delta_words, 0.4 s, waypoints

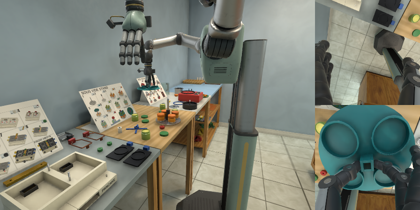R -78 218 1390, -1 100 0, 29 1 96, 17, tips 0 -19 144, 23 80 145, 0 16 146, -23 80 145. L -70 4 605, 0 100 0, 20 0 98, 126, tips 0 76 145, 23 -74 147, 0 -74 147, -23 -74 147. Base. Camera 466, -1 27 96, 100 2 0

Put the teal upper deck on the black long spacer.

R left 2 close 15t500520491i500500500m500471485r500500500 L left 2 down 1 near 1 tipaway 0 B445587455
